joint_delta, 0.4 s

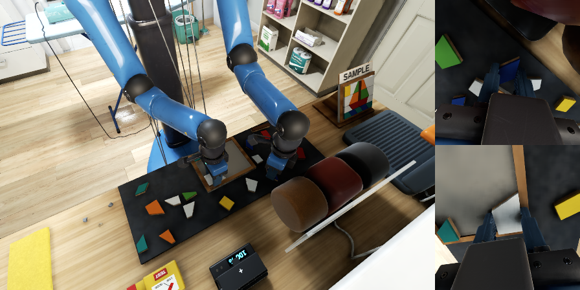R joints -20 20 82 0 -102 -70, 528 -56 819, 0 0 -100, 100 0 0, 39. L joints -10 33 65 0 -98 41, 620 116 845, 0 0 -100, 50 -86 0, 25. Torso joints 678. Base. Camera 836 -210 1449, -53 29 -80, 48 88 0

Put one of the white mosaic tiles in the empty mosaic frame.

R501502497500501495515 L500500500500500500495 B500500500
